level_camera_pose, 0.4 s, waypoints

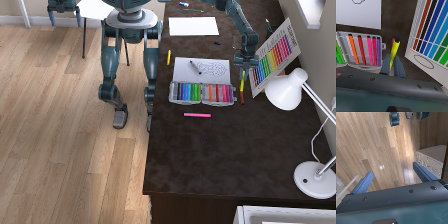R -464 873 1484, -1 100 1, 100 1 -6, 110. L 368 1091 1366, -1 100 -6, 98 0 -20, 11. Base. Camera 1937, 0 70 72, 100 -1 0
R384718621499600501600501494110 L592773591499600494598500480011 B500500500

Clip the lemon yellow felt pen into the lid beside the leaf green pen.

L572775590499597477600500493007
